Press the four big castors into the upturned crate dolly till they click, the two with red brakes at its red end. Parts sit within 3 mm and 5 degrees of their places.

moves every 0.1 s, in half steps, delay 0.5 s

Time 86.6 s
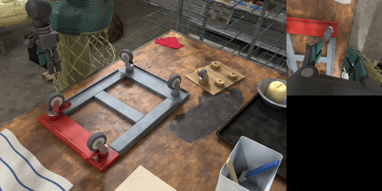C539 R411655483500600499437501578070e307634530

R498504496
R498502496
R496502497
R500500500
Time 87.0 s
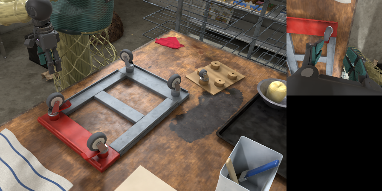C539 R411655484500600499437500578070e306634530

R504498503
hold
R501496506
hold
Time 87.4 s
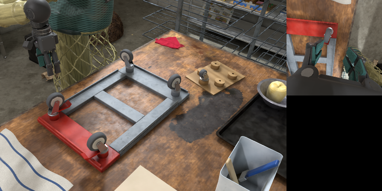C539 R410656482500600500437500578070e306634530

hold
hold
hold
hold
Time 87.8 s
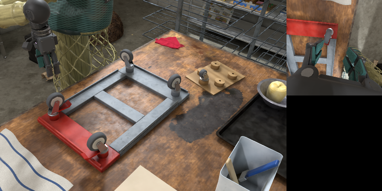C539 R410656481500600500437500578070e306634530

hold
hold
hold
R500502500
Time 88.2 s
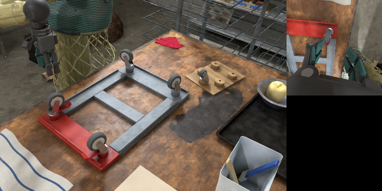C539 R409656481500600500437500578070e306634530

hold
R500502500
hold
hold
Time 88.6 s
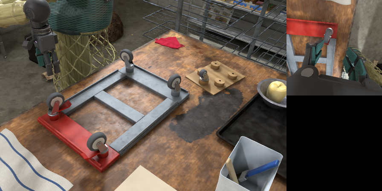C539 R410656482500600499437500578070e306634530

hold
hold
hold
hold
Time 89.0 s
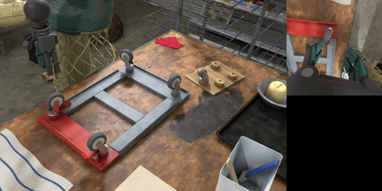C539 R410656482500600499437500578070e306634530

done
